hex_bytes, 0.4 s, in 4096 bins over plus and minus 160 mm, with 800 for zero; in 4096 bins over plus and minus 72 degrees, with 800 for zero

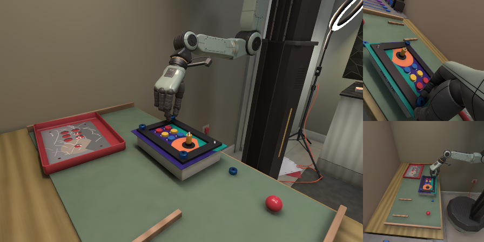R -26 272 659, 0 100 0, -48 0 -88, 13, tips 19 33 148, 20 79 150, 8 52 90, -13 48 79. Base. Camera 1166, 1 41 91, 100 -3 0

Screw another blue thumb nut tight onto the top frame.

80C8018027FD80650DE17800800800800800800800800800800800800800800800
